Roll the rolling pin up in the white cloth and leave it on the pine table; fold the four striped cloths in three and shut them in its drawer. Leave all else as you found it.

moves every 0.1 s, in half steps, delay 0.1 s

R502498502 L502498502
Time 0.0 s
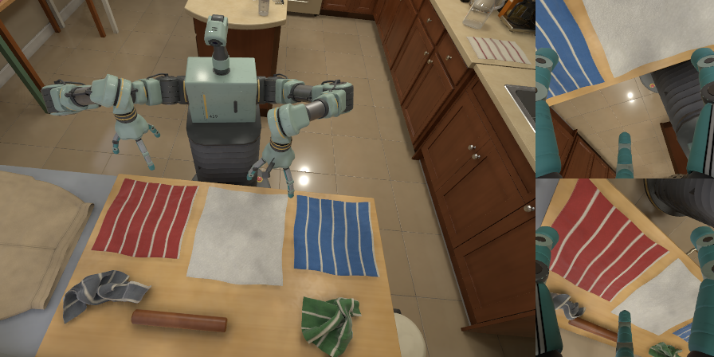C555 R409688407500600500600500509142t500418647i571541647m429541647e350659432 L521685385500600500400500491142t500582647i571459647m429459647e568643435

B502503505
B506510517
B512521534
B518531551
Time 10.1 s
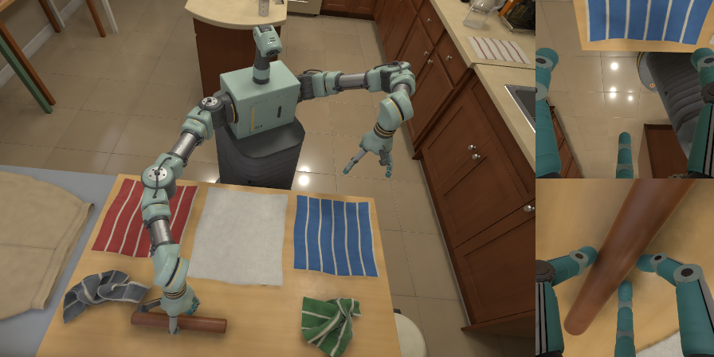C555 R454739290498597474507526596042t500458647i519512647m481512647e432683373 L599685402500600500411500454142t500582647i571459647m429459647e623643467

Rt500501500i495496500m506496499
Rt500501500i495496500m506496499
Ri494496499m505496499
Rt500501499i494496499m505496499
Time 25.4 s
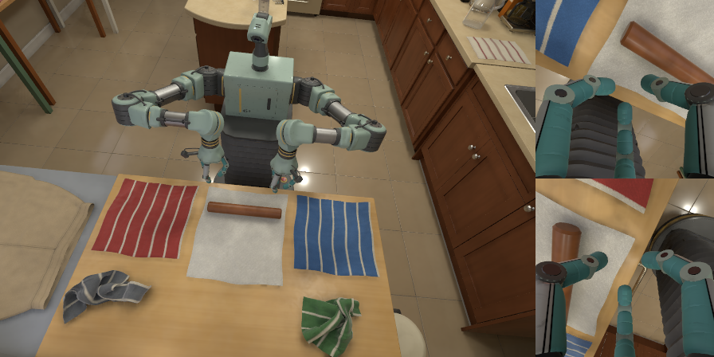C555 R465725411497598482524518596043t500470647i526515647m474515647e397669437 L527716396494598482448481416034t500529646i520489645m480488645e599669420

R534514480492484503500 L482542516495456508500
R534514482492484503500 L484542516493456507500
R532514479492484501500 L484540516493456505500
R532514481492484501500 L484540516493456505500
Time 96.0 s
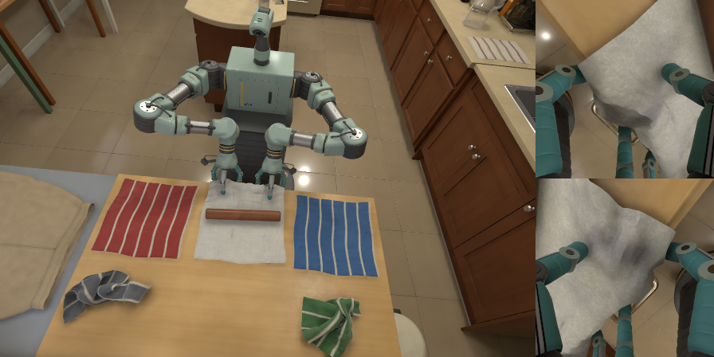C555 R475747414496587450506550586084t500450647i543525647m457525647e410678439 L522747411496586450493450414082t500551647i541476647m458476646e591683424

R499490506t500504500i496498500m504497500 L500492504t500495500m504502500
R499490506t500505500i496498500m504497500 L499490506t500495500i496502500m504503500
R499490506t500505500i496498500m504497500 L499490506t500495500i496502500m504502500
R501490506t500505500i495497500m505498500 L499490506t500495500i495502500m504503500
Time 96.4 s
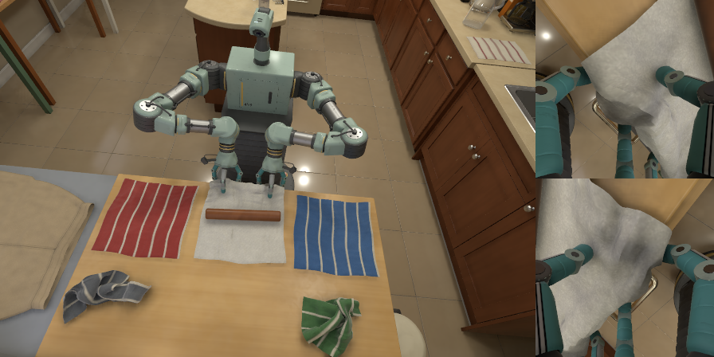C555 R475746415496587450506550586073t500455647i539522647m462522647e410677439 L522746411496586450494450414070t500544647i537479647m463479647e590682424

R501490506t500505500m505498500 L501490506t500495500i496502500m504502500
Rt500505500i495497500m505497500 L502490504t500495500i495503500m504503500
R502492504t500505500i495497500m505497500 L502490504t500495500m504502500
R502492504t500505500i495497500m505497500 L500492504t500494498i493504498m507504498
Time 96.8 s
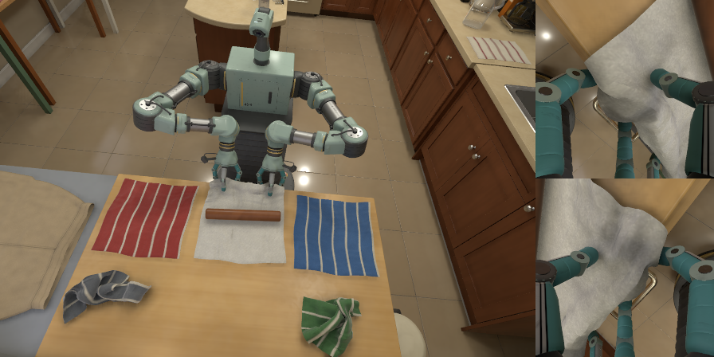C555 R475745415496587450506550586062t500460647i534520647m467519647e410676439 L522745412496586450494450414060t500539647i533481647m467481647e590681424

R501490506t500505500i495497500m505497500 L499492506t500484495i480512493m520511493
R499490506t500506500i495497500m505497500 L499492506t500475491i470518485m530517486
R499490506t500506500i495497500 L499490506t500476491i471517484m528517485
R500492504t500506499i493496498m507496498 L500490502t500482493i479514487m521514488
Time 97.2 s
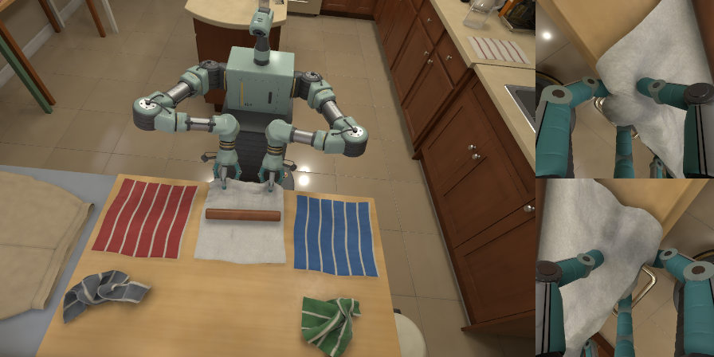C555 R476744416497587450506550586047t500468647i528516647m473516647e410675439 L522744413496586450493450414005t500515639i507495636m493495636e590680424

R500492504t500516494i480489491m520488491 L502492502t500491498i491507497m509506497
R502492504t500524489i470483483m530483483 L502492504t500496501i496502502m504501501
R501490506t500523489i472484483m528484483 L501490506t500496501i497501502m504501502
R501490506t500515493i482490489m518489489 L501490506t500495499i497501501m504501501
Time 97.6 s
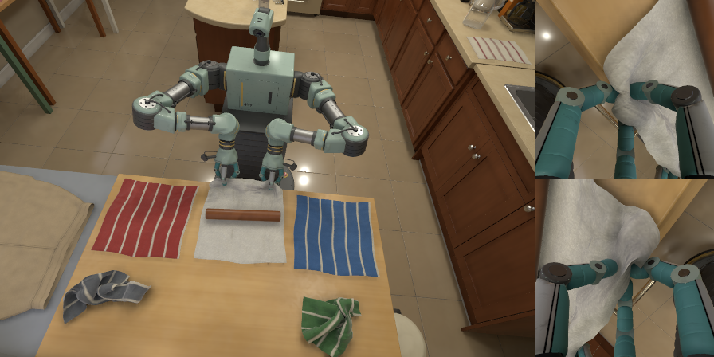C555 R476743416496587450506550586002t500487639i506504637m494503637e410675439 L522743413496586450494450414001t500513641i506497638m494498638e590680425

R499490506t500510497i487494494m513494494 L499490506t500497500i500499502m500499502
R499490506m513494493 L499490506t500503502i505496504m495496504
R499490506t500513494i486492492m515492491 L499490506t500506504i509494506m491494506
R501492506t500516493i484492492m517492491 L499492506t500504503i507496505m494496505
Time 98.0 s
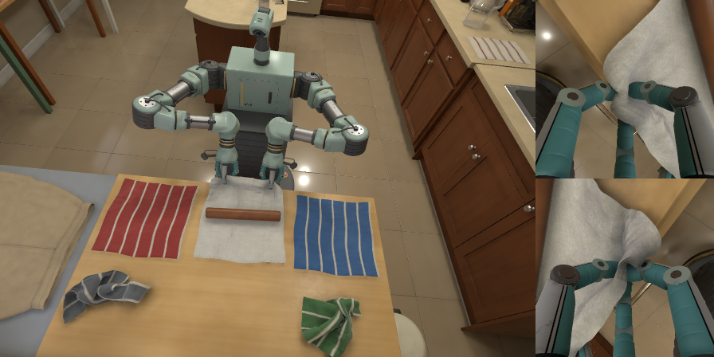C555 R476742417496587450506550586000t500488642i505502638m495501639e410674439 L522742413496586450494450414009t500515644i510494643m490494644e590679425

R501494506t500513496i488494496m513494495 L501494506t500502502
R501496506t500512496i489495497m512495496 L501496506t500496499i498502499m503501499
R501498506t500511495i490495496m511495495 L501498506t500487495i487508493m514508492
Rt500513494i488494494m513494494 Lt500479489i477514484m524513483
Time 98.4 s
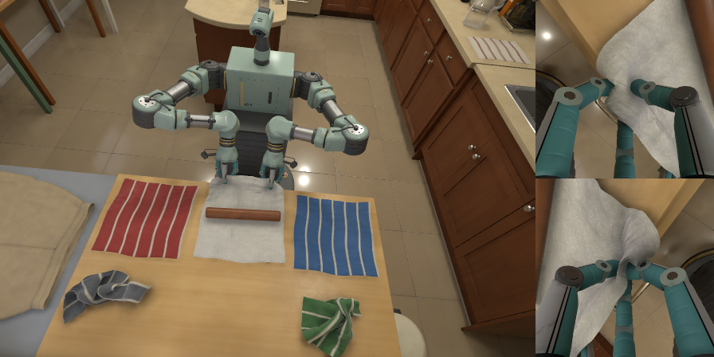C555 R476741417496587450506550586000t500488645i505502642m495502642e410674439 L522741414496586450493450414013t500515646i513493645m488493646e590678425

R501500506t500515492i486492491m515492491 L499500506t500478487i474515480m525515480
Rt500518490i482490487m519490487 Li479513483
R501500506t500522486i477487481m524487480 L499500506m520513483
R499500506t500523485i476486480 L501500506t500481488
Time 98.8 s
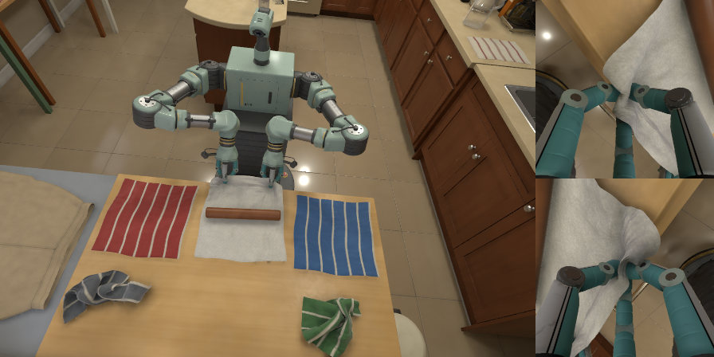C555 R476742418496587450506550586000t500489646i505503643m495503644e411674439 L522742414496586450494450414000t500509644i505496642m495496642e590678425

Rm525486479
hold
R500498502
hold
L500498502
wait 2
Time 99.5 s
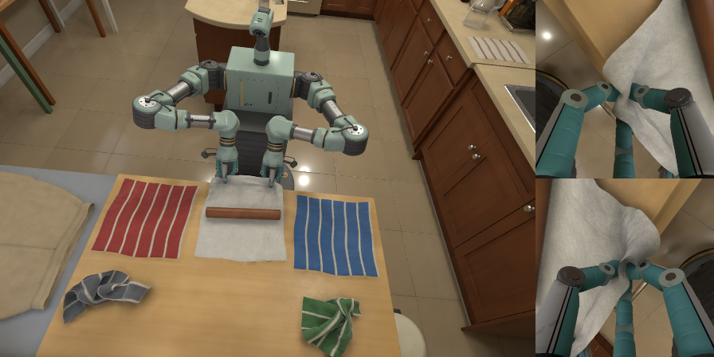C555 R476742418496587450506550586000t500489646i505503643m495503643e411674439 L522742415496586450494450414000t500509644i505496642m495495642e590679425

R500488498502500500500 L500488498502500500500
R499476494 L501476492504500500500
R496458483506500499500 L500458482506500501500
R493448477508500499500 L501448476508500499500
R491442469510500499500 L500442468510500499500
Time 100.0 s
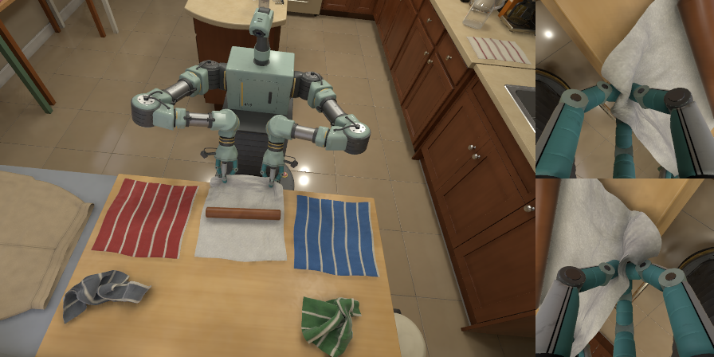C555 R475737416497588452506548588000t500489646i505503643m495503643e409671441 L522738413496588452494452412000t500509644i505496642m495495642e592676425

R492442463512500499500 L500442464512500499500
R493444457514500500500 L499444458514500500500
R495446453516500498500 L497446455516500498500
R496448449518500498500 L495446451518500498500
